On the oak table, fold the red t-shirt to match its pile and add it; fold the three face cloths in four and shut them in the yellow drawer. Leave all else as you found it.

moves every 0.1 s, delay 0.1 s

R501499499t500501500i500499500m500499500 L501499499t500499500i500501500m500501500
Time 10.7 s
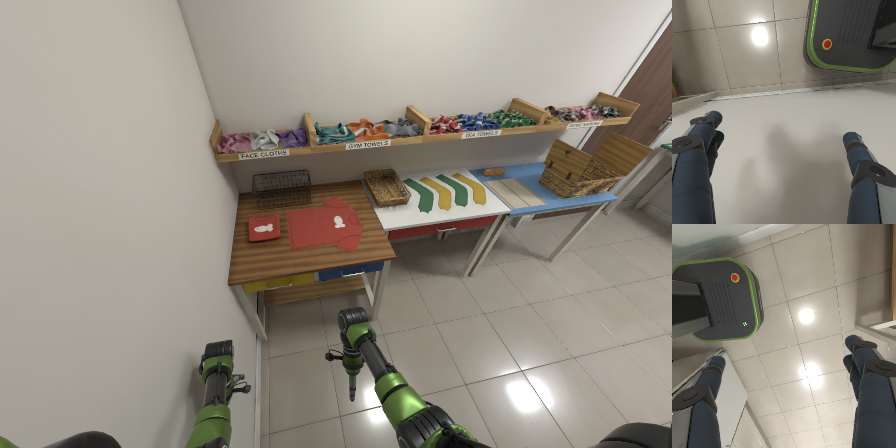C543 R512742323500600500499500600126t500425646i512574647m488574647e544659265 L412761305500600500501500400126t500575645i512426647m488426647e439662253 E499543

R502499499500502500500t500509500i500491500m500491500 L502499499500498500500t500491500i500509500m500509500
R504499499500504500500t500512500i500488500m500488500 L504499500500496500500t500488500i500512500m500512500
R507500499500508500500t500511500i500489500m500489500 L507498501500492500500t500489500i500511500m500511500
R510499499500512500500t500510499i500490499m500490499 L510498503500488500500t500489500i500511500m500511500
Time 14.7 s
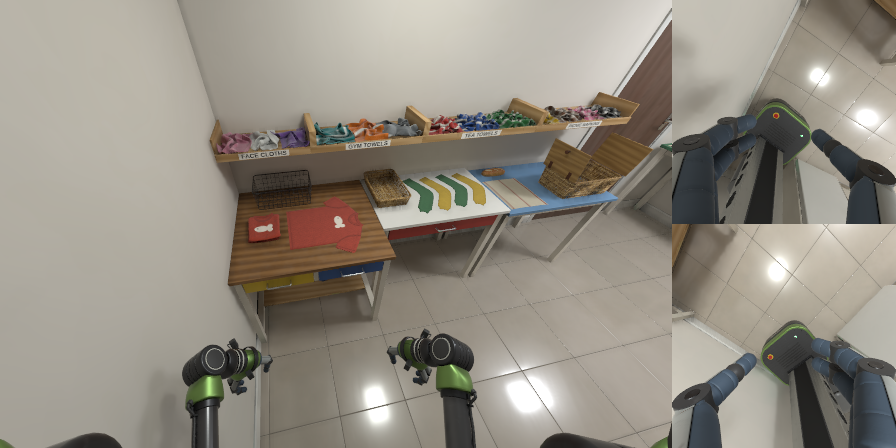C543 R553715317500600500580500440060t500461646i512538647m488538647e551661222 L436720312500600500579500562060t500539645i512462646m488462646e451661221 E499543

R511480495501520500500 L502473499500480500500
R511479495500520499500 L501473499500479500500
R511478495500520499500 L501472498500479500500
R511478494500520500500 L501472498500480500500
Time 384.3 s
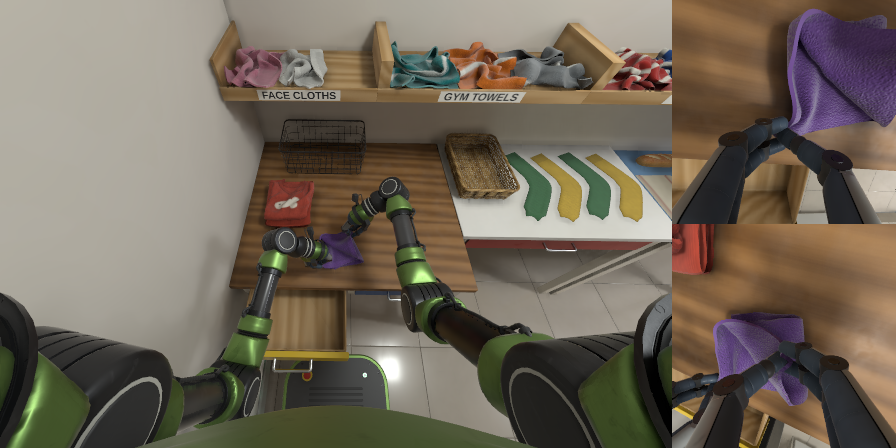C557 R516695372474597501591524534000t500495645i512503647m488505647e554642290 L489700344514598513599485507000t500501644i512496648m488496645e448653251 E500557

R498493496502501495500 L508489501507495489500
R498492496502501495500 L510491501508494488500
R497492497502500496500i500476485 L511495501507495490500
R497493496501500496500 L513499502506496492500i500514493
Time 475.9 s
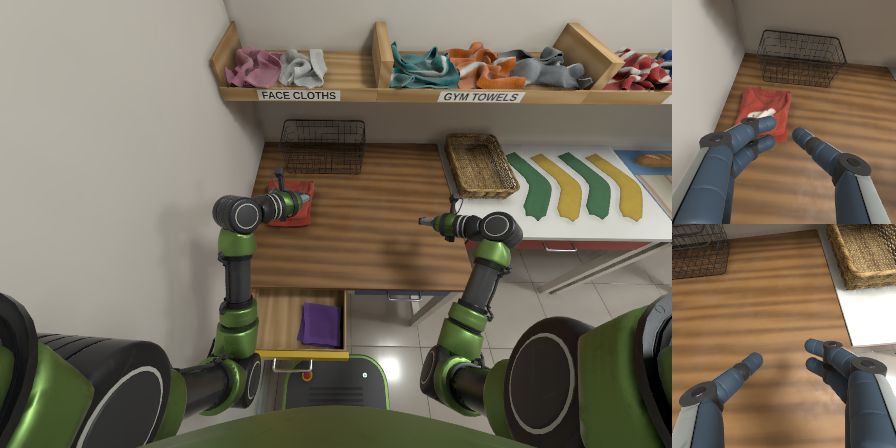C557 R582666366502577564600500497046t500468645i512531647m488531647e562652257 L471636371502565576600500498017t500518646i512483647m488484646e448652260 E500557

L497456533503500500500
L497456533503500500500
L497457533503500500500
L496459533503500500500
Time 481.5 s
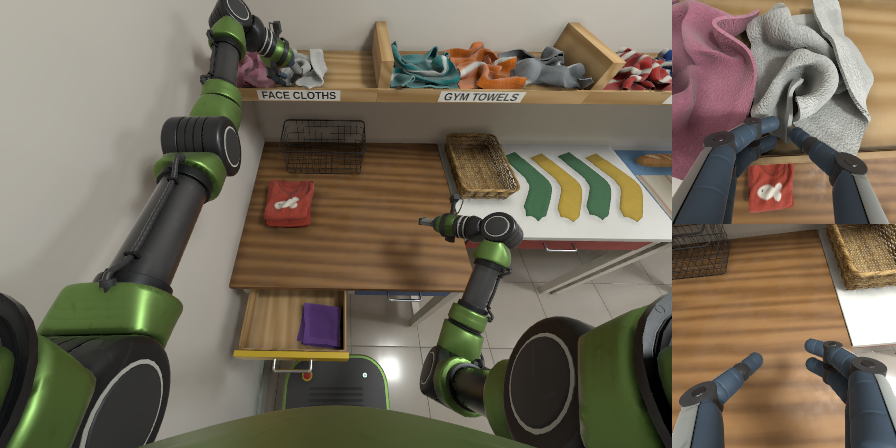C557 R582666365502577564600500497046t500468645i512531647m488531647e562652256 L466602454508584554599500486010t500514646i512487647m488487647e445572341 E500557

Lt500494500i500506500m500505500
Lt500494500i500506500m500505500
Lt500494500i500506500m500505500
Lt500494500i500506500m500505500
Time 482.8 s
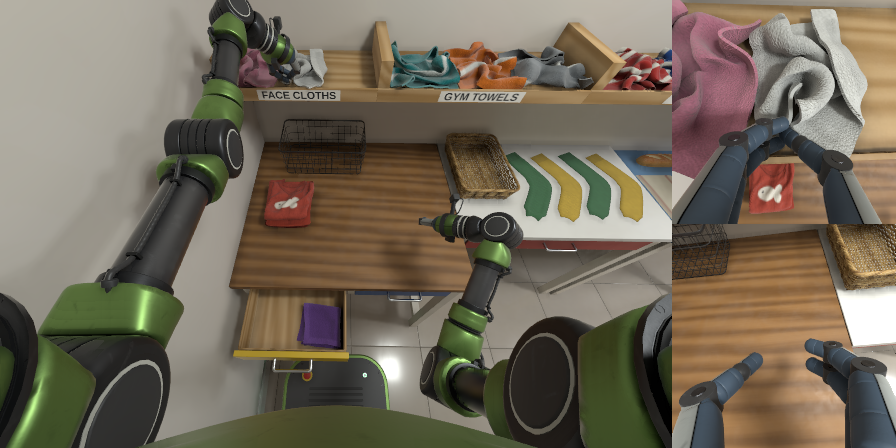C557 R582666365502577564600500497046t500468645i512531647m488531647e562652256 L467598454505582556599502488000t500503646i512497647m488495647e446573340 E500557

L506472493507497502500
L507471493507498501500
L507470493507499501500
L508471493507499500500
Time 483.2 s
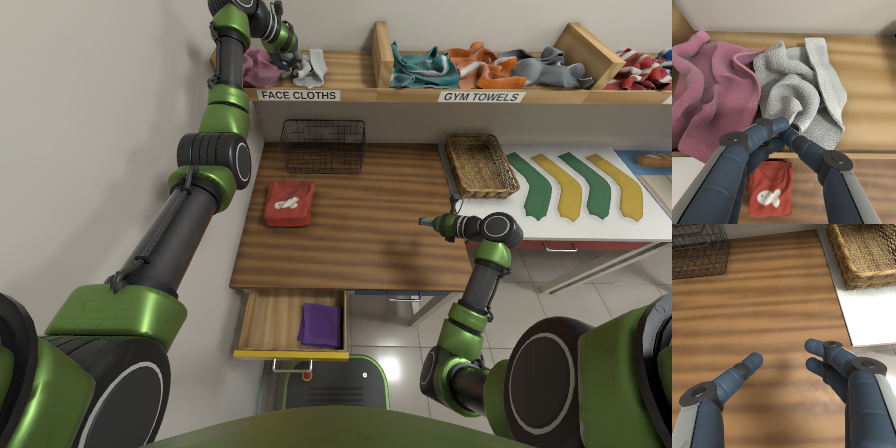C557 R582666365502577564600500497046t500468645i512531647m488531647e562652256 L469589452502578563600504492000t500503645i512497647m488495647e448579339 E500557

L510471493507500500500
L512472493507500500500
L513472493507500500500
L513474493507500500500
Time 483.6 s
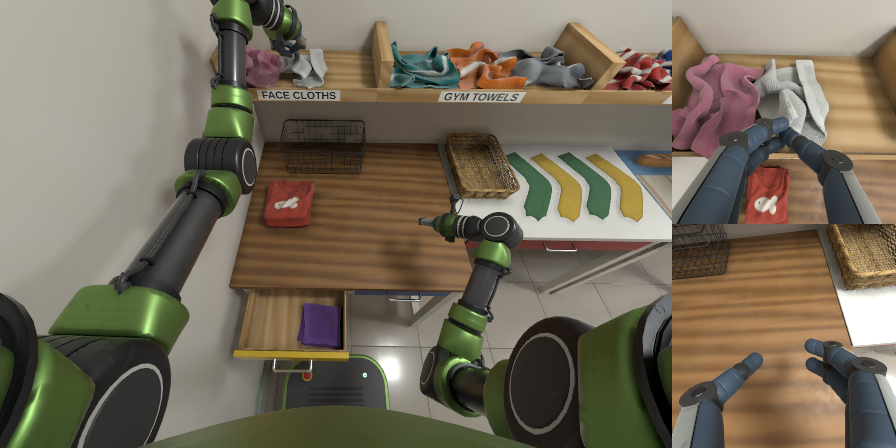C557 R582666365502577564600500497046t500468645i512531647m488531647e562652256 L473579451502572569600505492000t500503645i512497647m488495647e450581339 E500557

L511477493506500500500
L510482494505500500500
L508486495504500500500
L505491496
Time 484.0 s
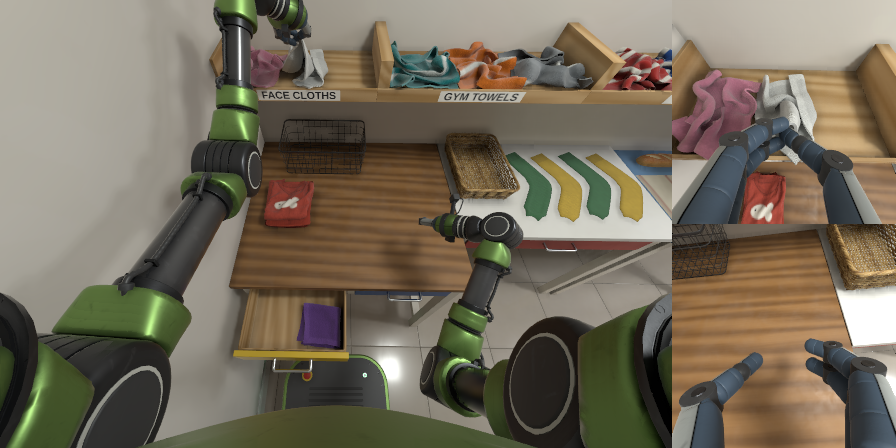C557 R582666365502577564600500497046t500468645i512531647m488531647e562652256 L477571449502567574600506493000t500503645i512497647m488495647e453583338 E500557

hold
hold
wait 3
L499499499
L499499500
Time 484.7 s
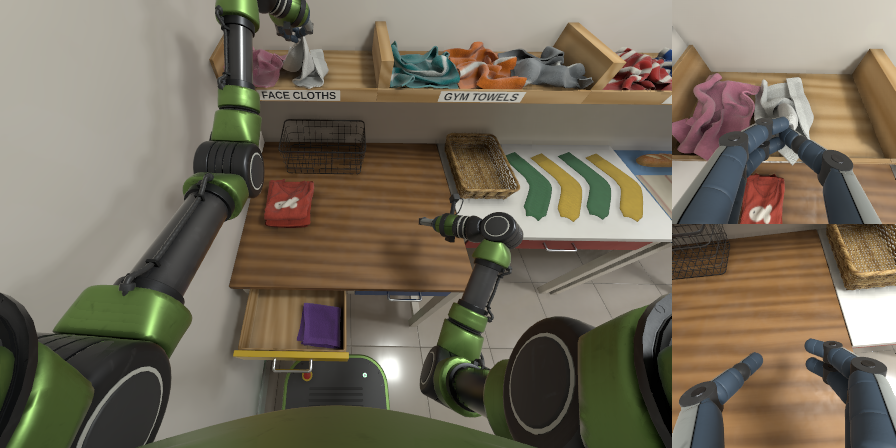C557 R582666365502577564600500497046t500468645i512531647m488531647e562652256 L478570449502566575600506493000t500503645i512497647m488495647e454583338 E500557

hold
hold
hold
L502492498501500500500
L506485497503500500500
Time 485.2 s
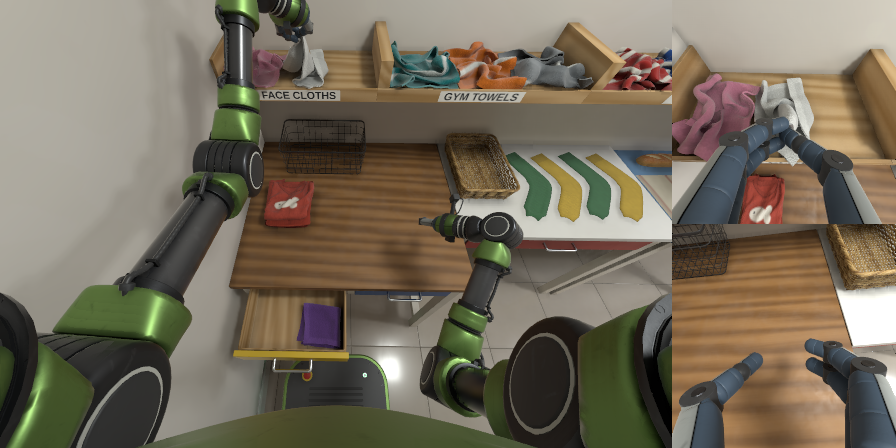C557 R582666365502577564600500497046t500468645i512531647m488531647e562652256 L478570449502566575600506493000t500503645i512497647m488495647e454582338 E500557

L512475496504500500500
L516469495506500500500
L519464494507500500500
L520463492508500499500
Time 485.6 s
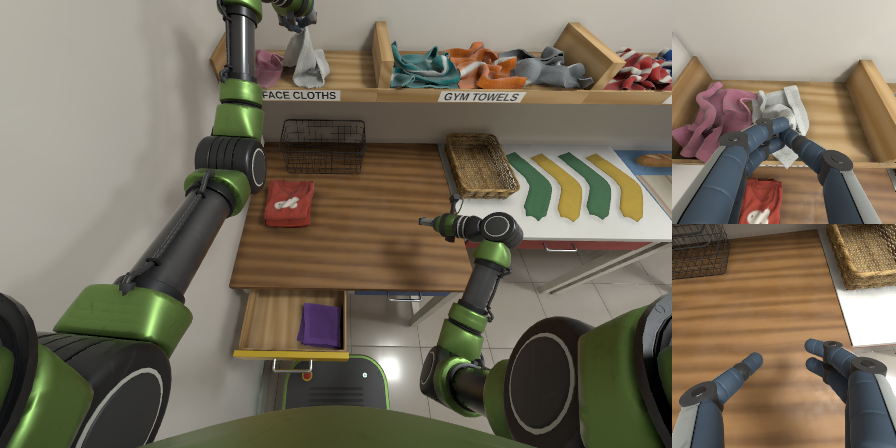C557 R582666365502577564600500497046t500468645i512531647m488531647e562652256 L481563448502563578600506493000t500503645i512497647m488495647e456580339 E500557

L519465490508500499500
L518469488508500500500
L517475487508500500500
R499499499501499500500 L516480485508500500500
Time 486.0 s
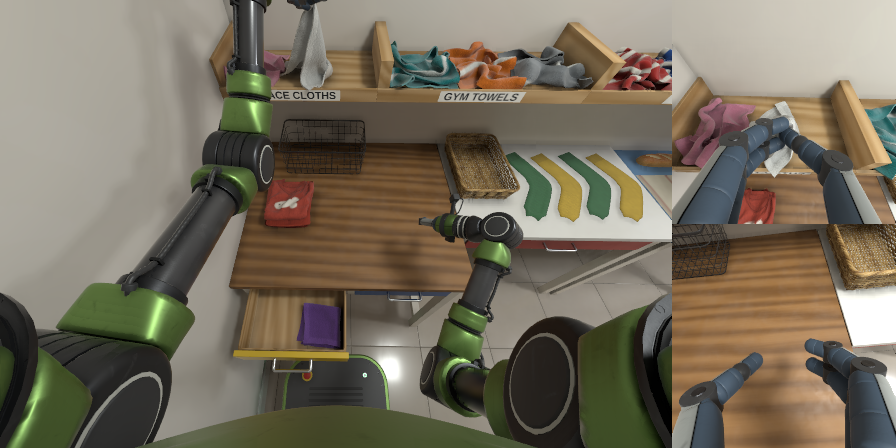C557 R582666365502577564600500497046t500468645i512531647m488531647e562652256 L488551446502555583600506494000t500503645i512497647m488495647e460578339 E500557

R499499499502499500500 L515486480508501501500
R498500498504500500500 L514489474507501501500
R497500497504500500500 L513491466507501502500
R496499496505500500500 L512492459507501502500
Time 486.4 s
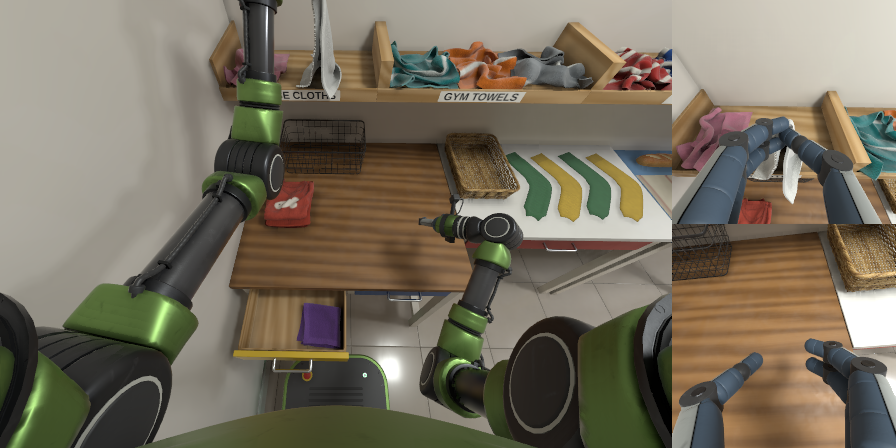C557 R581666365501575566600500498046t500468645i512531647m488531647e561652255 L494545440502547588600507494000t500503645i512497647m488495647e464583337 E500557

R495499496505500500500 L510494455507501502500
R494499496505500500500 L509496455507501502500
R493499496505499500500 L507498458506501503500
R493499496506497500500 L505501462505502504500
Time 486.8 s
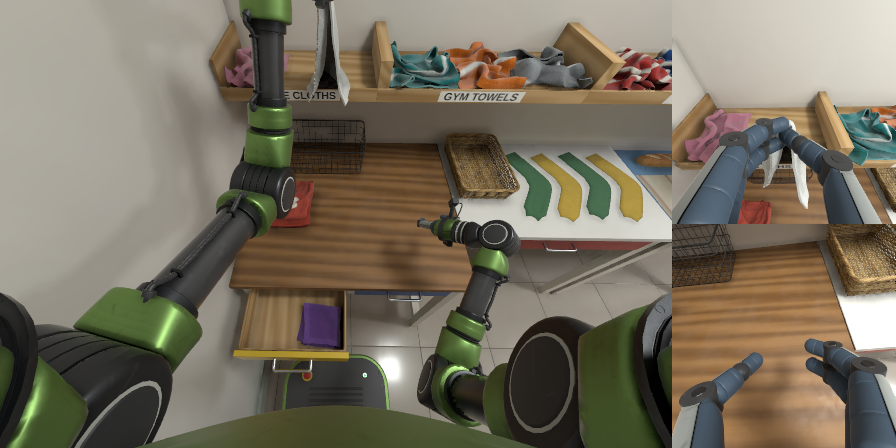C557 R580666364501571570600500498046t500468645i512531647m488531647e559653251 L498542426502539592599510493000t500503645i512497647m488495647e468593333 E500557

R491501495507494501500 L503507466503502505500
R489502495507492501500 L502514468502502506500
R487502494507491501500 L502521468501502507500
R486502494507491501500 L502526469501502507500
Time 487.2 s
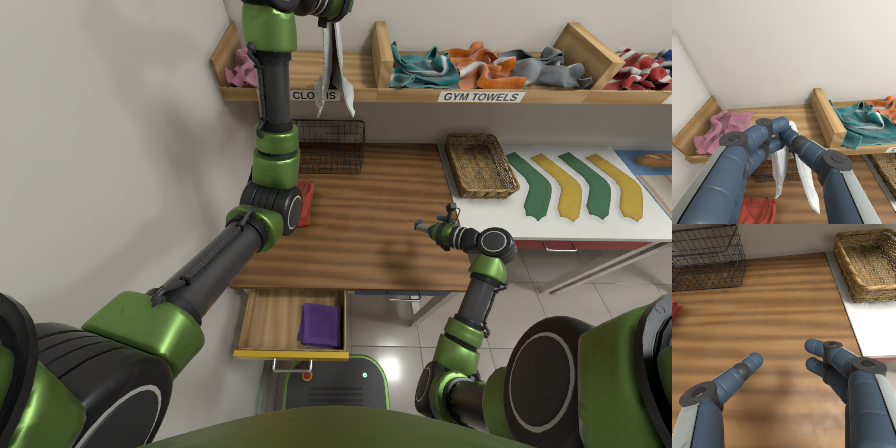C557 R577666363497566575600501504046t500468645i512531647m488531647e558653248 L500544413502535594598516492000t500503645i512497647m488495647e471601328 E500557

R484503493508491501500 L502531470501503507500
R483503493508491501500 L502535472502503507500
R482503493508491501500 L501538473502503507500
R481503493507491501500 L500539475502502507500
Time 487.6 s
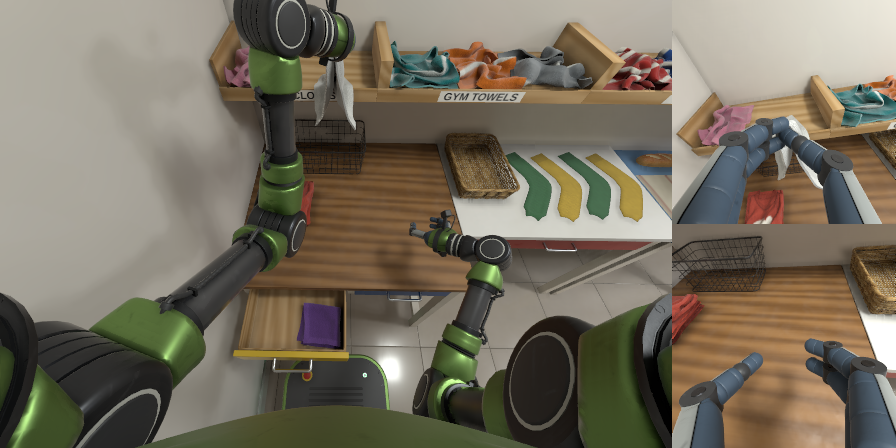C558 R566672357486559580599501516046t500468645i512531647m488531647e552657240 L495559398501533594596525490000t500503645i512497647m488495647e467616316 E500557

R482503494507491501500 L499538478501502508500
R482503494507491501500 L499537480501503509500
R483503494507491502500 L499535482501504511500
R482503494506491502500 L499535484502504514500
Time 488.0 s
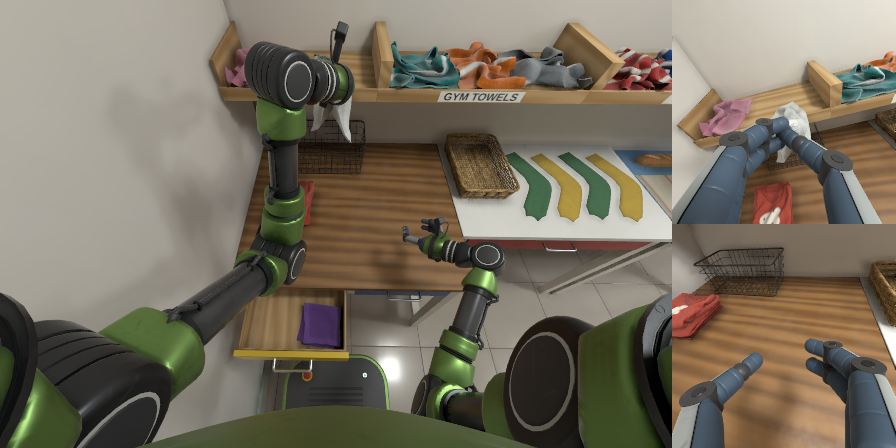C557 R565668360478551583597500526046t500468645i512531647m488531647e554653242 L501569395502532595593534486000t500503645i512497647m488495647e471624312 E500557

R482502495506491502500 L499535485502505516500
R482502495506491502500 L500536485501505518500
R482503496506491503500 L499536486501505518500
R482503496506491503500 L499537487501505518500
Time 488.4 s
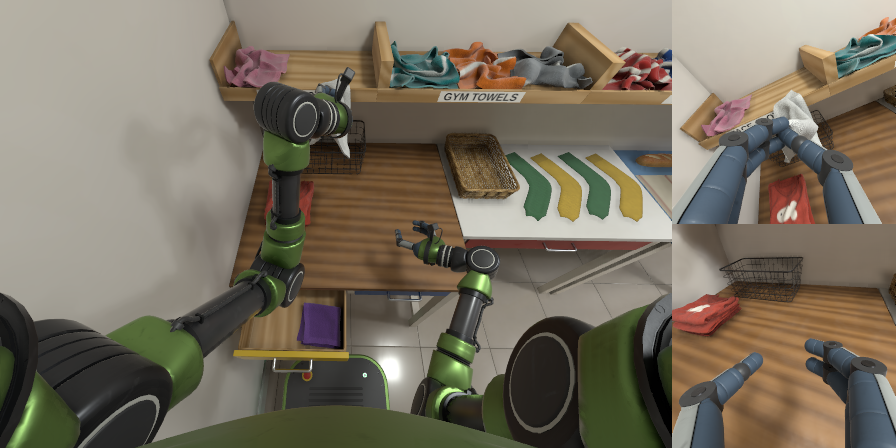C557 R559669358468544584593500536046t500468645i512531647m488531647e554653241 L501581390502530595584551482000t500503645i512497647m488495647e469632303 E500557

R482502496505490503500 L499538488501505517500
R482502496505490502500 L499538489502505517500
R483502496505491502500 L499537491502505516500
R484502496505493502500 L499534493501505515500
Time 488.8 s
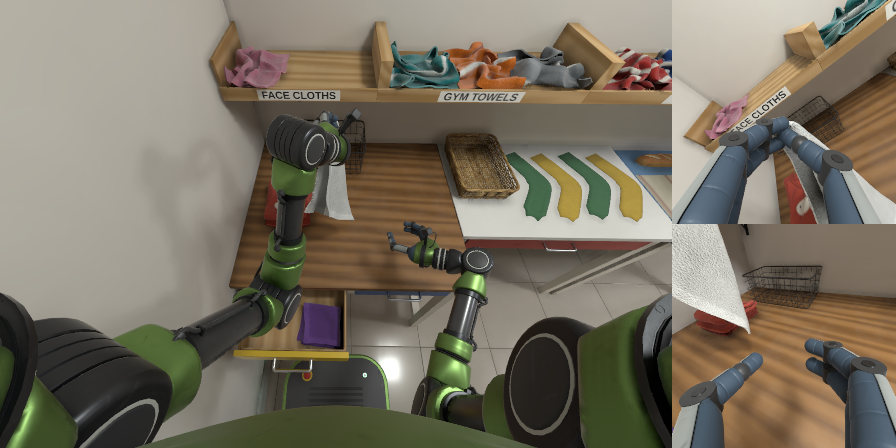C557 R552670357457537582588501547046t500468645i512531647m488531647e554653242 L501595386502528596570568479000t500503645i512497647m488495647e467639293 E500557

R487502497504494502500 L500528494501504512500
R490501498503495502500 L499521496501503509500
R494500498 L499512497
hold
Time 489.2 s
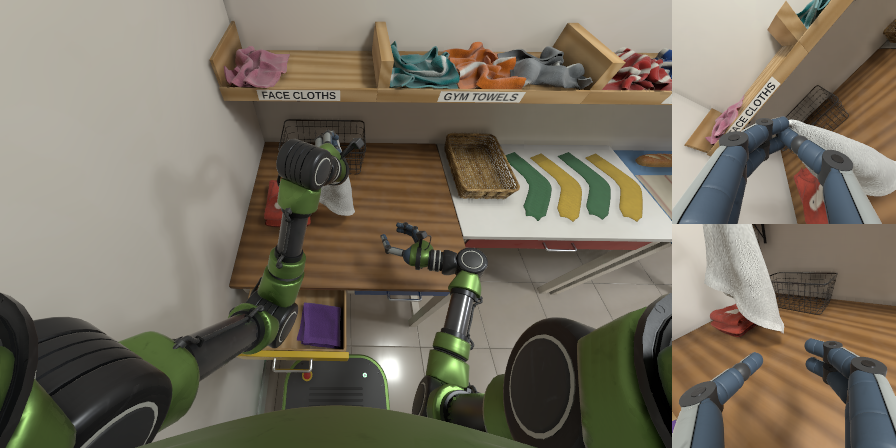C557 R547671356449532580584500553046t500468645i512531647m488531647e555653242 L501606385502527596558578476000t500503645i512497647m488495647e465643285 E500557

L499501499500500501500
R499499499
L499499499
hold
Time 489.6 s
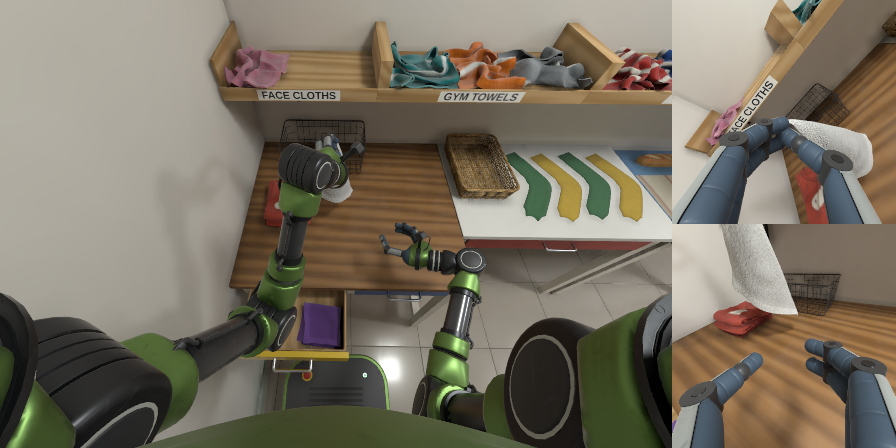C557 R547671356448531580584500554046t500468645i512531647m488531647e555653242 L501607385502527596556580476000t500503645i512497647m488495647e465644284 E500557

hold
hold
hold
hold
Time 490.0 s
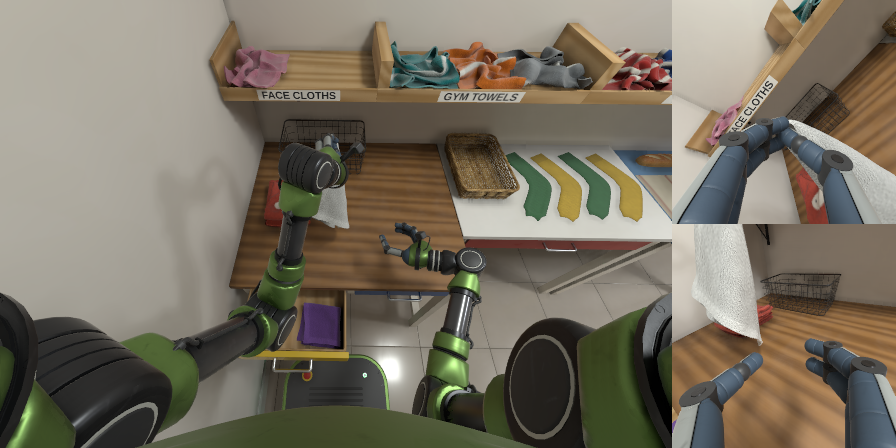C557 R547671356448531580584500554046t500468645i512531647m488531647e555653242 L501607385502527596556580476000t500503645i512497647m488495647e465643285 E500557

hold
hold
hold
hold
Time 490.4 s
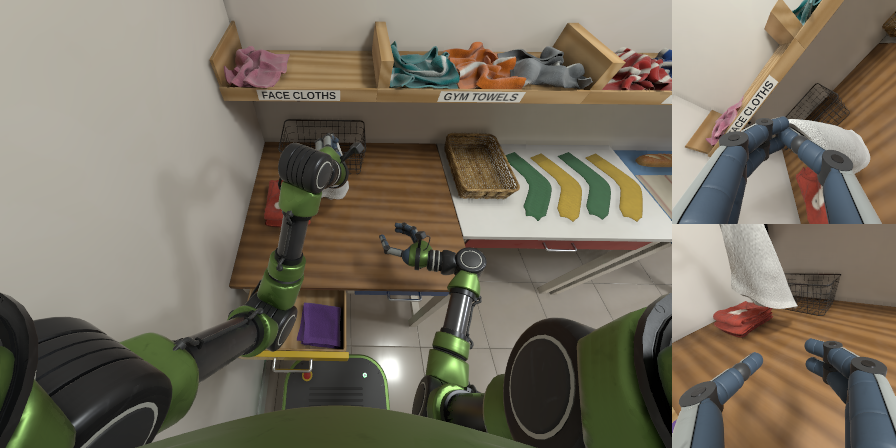C557 R547671356448531580584500554046t500468645i512531647m488531647e555653242 L501607385502527596556580476000t500503645i512497647m488495647e465643285 E500557

hold
hold
hold
hold
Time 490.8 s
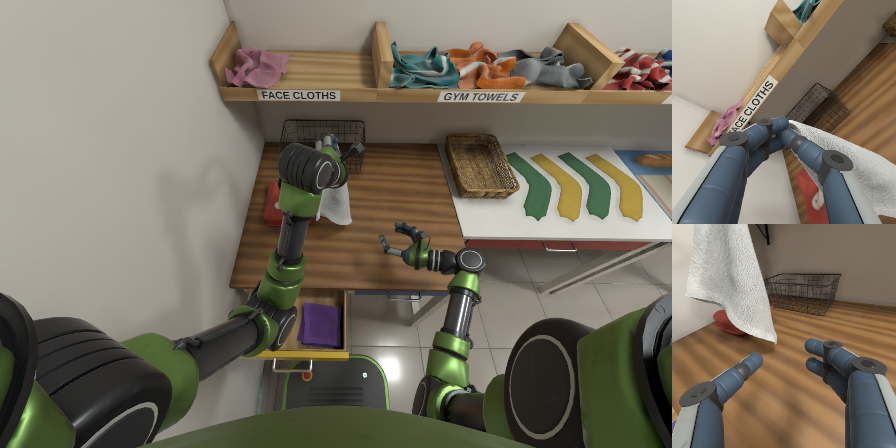C557 R547671356448531580584500554046t500468645i512531647m488531647e555653242 L501607385502527596556580476000t500503645i512497647m488495647e465643285 E500557

hold
hold
hold
hold
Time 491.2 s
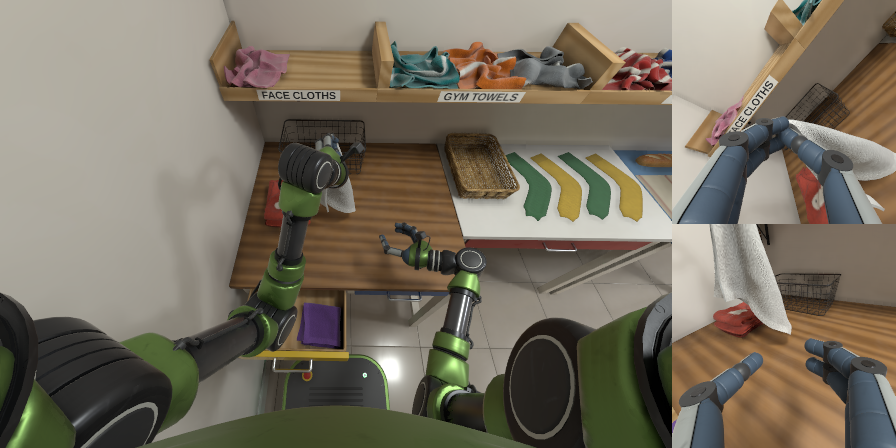C557 R547671356448531580584500554046t500468645i512531647m488531647e555653242 L501607385502527596556580476000t500503645i512497647m488495647e465643285 E500557

hold
hold
hold
hold
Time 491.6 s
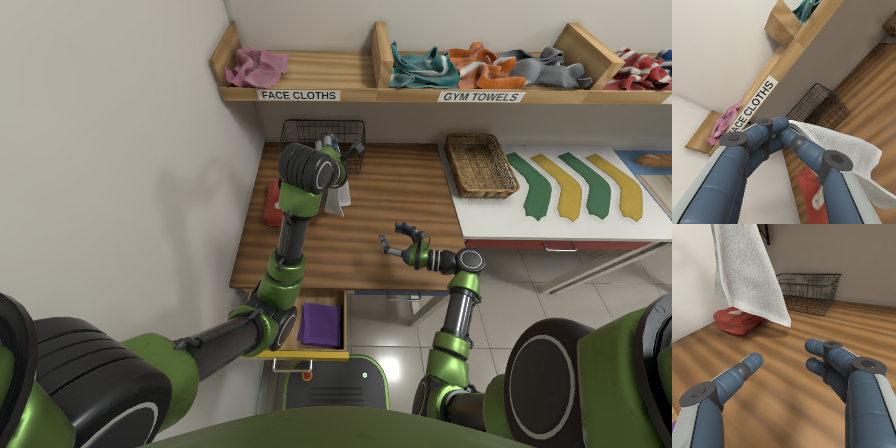C557 R547671356448531580584500554046t500468645i512531647m488531647e555653242 L501607385502527596556580476000t500503645i512497647m488495647e465643285 E500557

hold
hold
hold
hold
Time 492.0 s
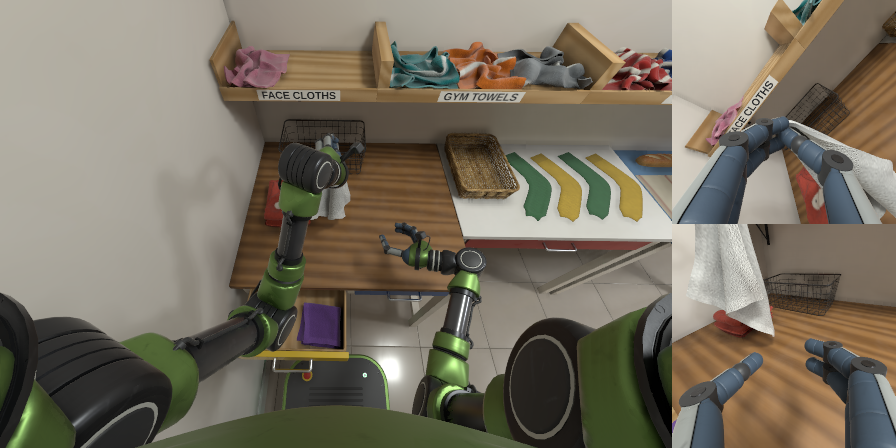C557 R547671356448531580584500554046t500468645i512531647m488531647e555653242 L501607385502527596556580476000t500503645i512497647m488495647e465643285 E500557

hold
hold
hold
hold
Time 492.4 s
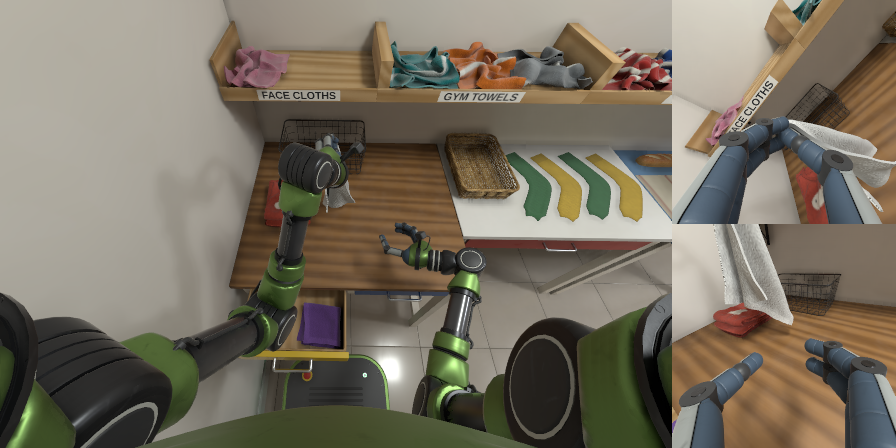C557 R547671356448531580584500554046t500468645i512531647m488531647e555653242 L501607385502527596556580476000t500503645i512497647m488495647e465643285 E500557

hold
hold
hold
hold
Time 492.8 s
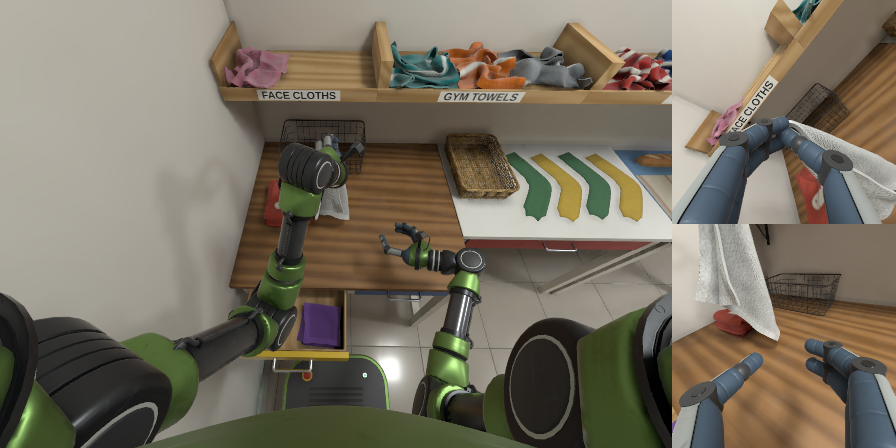C557 R547671356448531580584500554046t500468645i512531647m488531647e555653242 L501607385502527596556580476000t500503645i512497647m488495647e465643285 E500557

hold
hold
hold
hold
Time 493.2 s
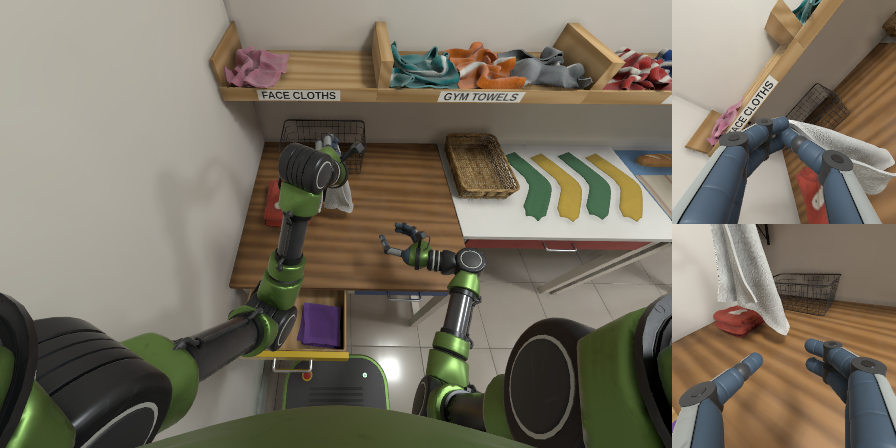C557 R547671356448531580584500554046t500468645i512531647m488531647e555653242 L501607385502527596556580476000t500503645i512497647m488495647e465643285 E500557

hold
hold
hold
hold
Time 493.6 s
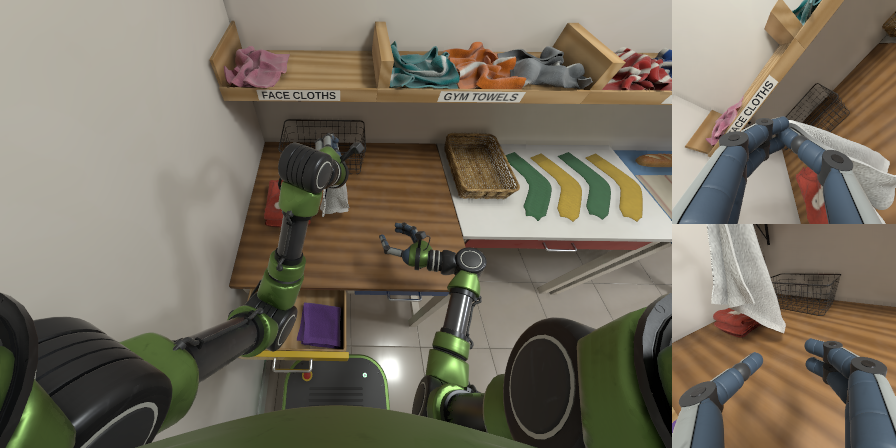C557 R547671356448531580584500554046t500468645i512531647m488531647e555653242 L501607385502527596556580476000t500503645i512497647m488495647e465643285 E500557

hold
hold
hold
hold
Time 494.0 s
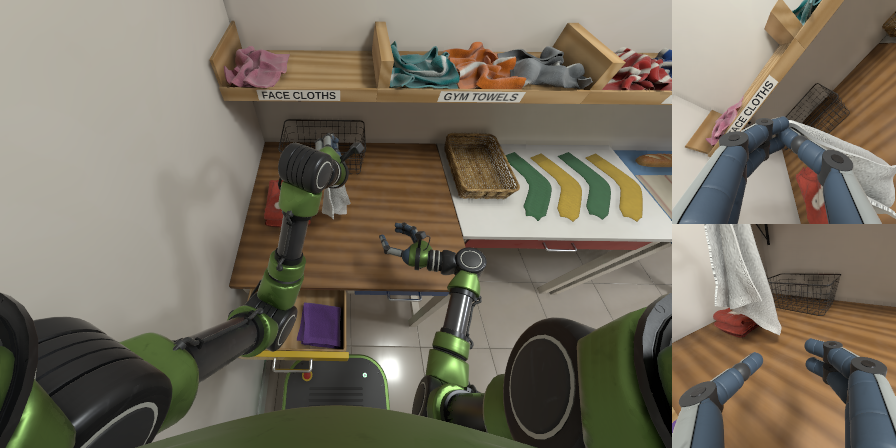C557 R547671356448531580584500554046t500468645i512531647m488531647e555653242 L501607385502527596556580476000t500503645i512497647m488495647e465643285 E500557

hold
hold
hold
hold
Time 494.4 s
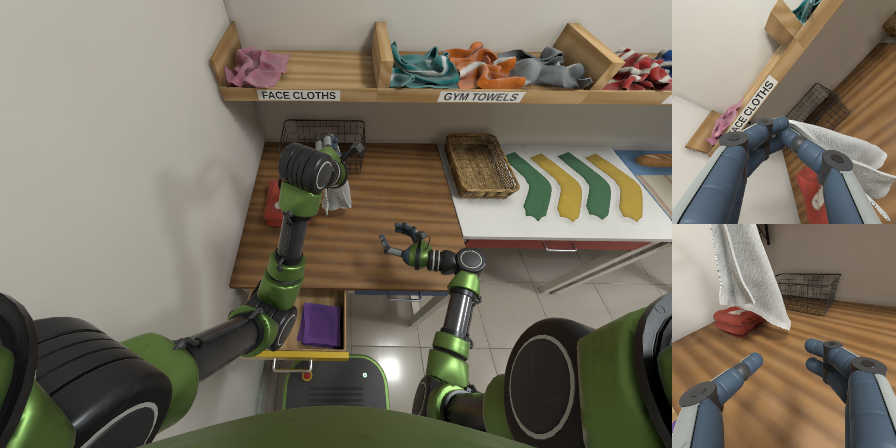C557 R547671356448531580584500554046t500468645i512531647m488531647e555653242 L501607385502527596556580476000t500503645i512497647m488495647e465643285 E500557

hold
hold
hold
hold
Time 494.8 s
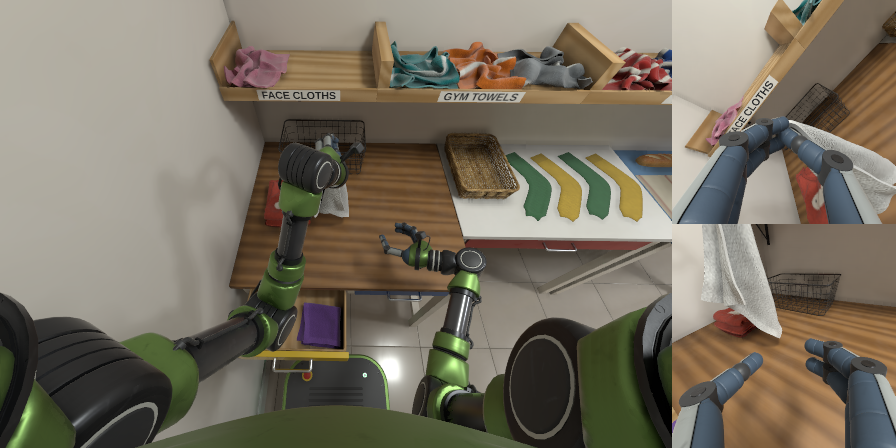C557 R547671356448531580584500554046t500468645i512531647m488531647e555653242 L501607385502527596556580476000t500503645i512497647m488495647e465643285 E500557

hold
hold
hold
hold
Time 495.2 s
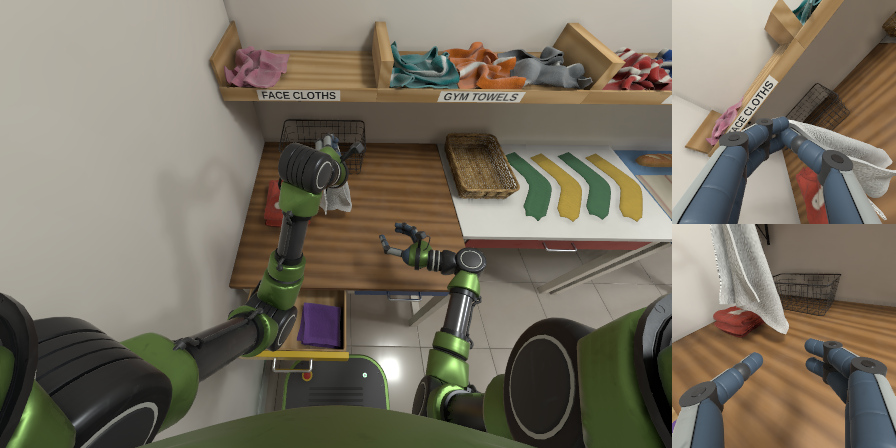C557 R547671356448531580584500554046t500468645i512531647m488531647e555653242 L501607385502527596556580476000t500503645i512497647m488495647e465643285 E500557

hold
hold
hold
hold
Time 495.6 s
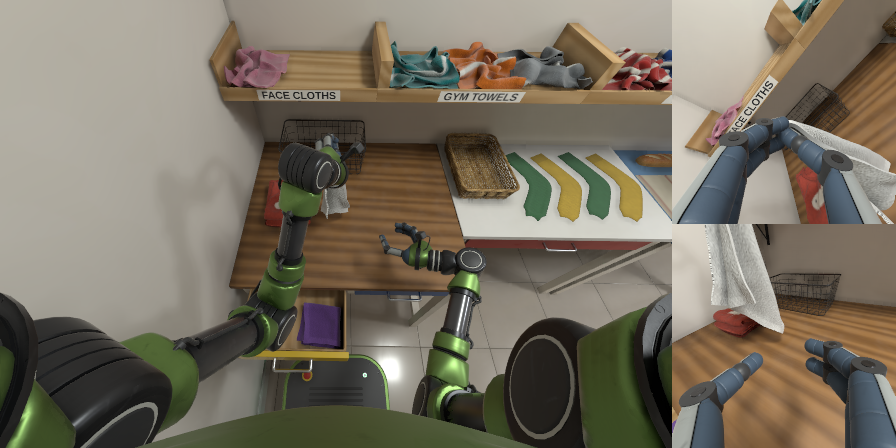C557 R547671356448531580584500554046t500468645i512531647m488531647e555653242 L501607385502527596556580476000t500503645i512497647m488495647e465643285 E500557

hold
hold
hold
hold
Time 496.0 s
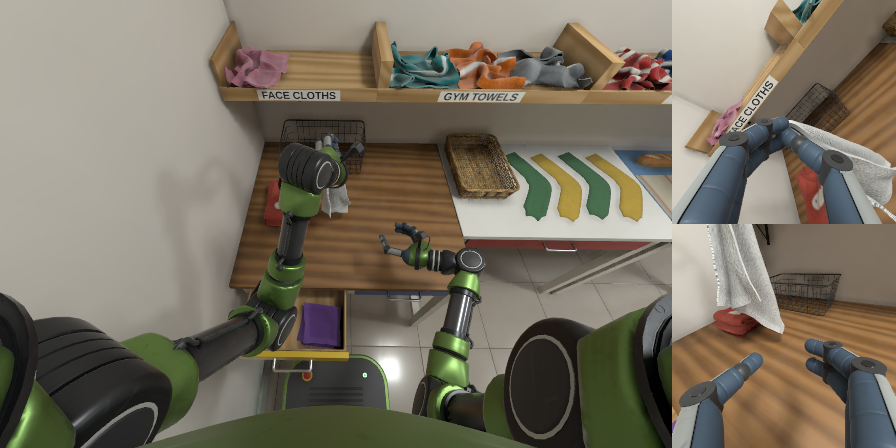C557 R547671356448531580584500554046t500468645i512531647m488531647e555653242 L501607385502527596556580476000t500503645i512497647m488495647e465643285 E500557

hold
hold
hold
hold
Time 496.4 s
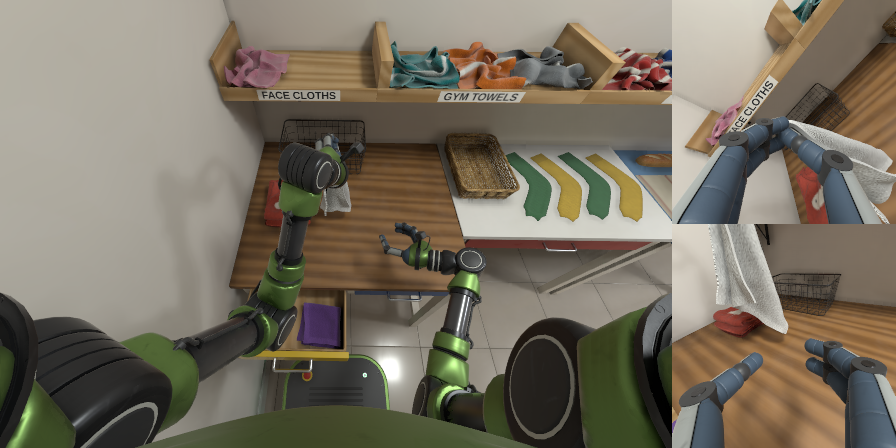C557 R547671356448531580584500554046t500468645i512531647m488531647e555653242 L501607385502527596556580476000t500503645i512497647m488495647e465643285 E500557

hold
hold
hold
hold
